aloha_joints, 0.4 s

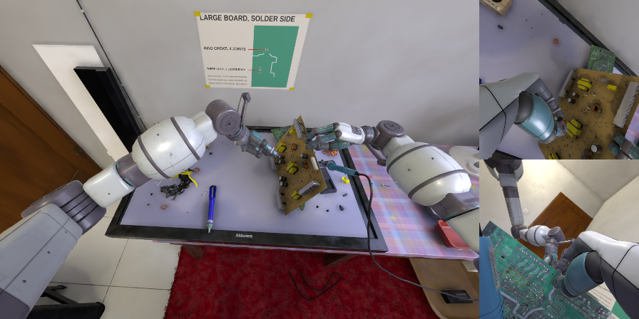R joints 60 48 -30 77 145 -79 -99, 697 -261 805, 8 81 -59, -6 59 80, 0, tips 22 52 152, 31 69 154, 7 70 154. L joints 78 28 -59 102 65 -74 120, 685 -117 775, -23 -87 -44, -46 -30 84, 1, tips 21 -42 153, 24 -71 155, 9 -55 79. Torso joints 371. Base. Head 0 52. Camera 231 0 1314, 62 0 -78, 0 -100 0
[1.362, 0.480, -1.022, 1.772, 1.126, -1.286, 2.089, 0.01, 0.021, -0.042, 0.153, 0.024, -0.071, 0.155, 0.009, -0.055, 0.079, 1.043, 0.831, -0.528, 1.346, 2.528, -1.378, -1.731, 0.00, 0.022, 0.052, 0.152, 0.031, 0.069, 0.154, 0.007, 0.070, 0.154, 0.371, 0.000, 0.000, 0.000, -0.001, 0.902]

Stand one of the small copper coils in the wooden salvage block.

[1.398, 0.530, -1.025, 1.679, 1.177, -1.215, 1.672, 0.00, 0.022, -0.050, 0.151, 0.026, -0.062, 0.152, 0.009, -0.055, 0.079, 1.041, 0.830, -0.525, 1.346, 2.533, -1.379, -1.734, 0.00, 0.024, 0.075, 0.142, 0.029, 0.053, 0.147, 0.007, 0.059, 0.147, 0.371, 0.000, 0.000, 0.000, -0.001, 0.902]
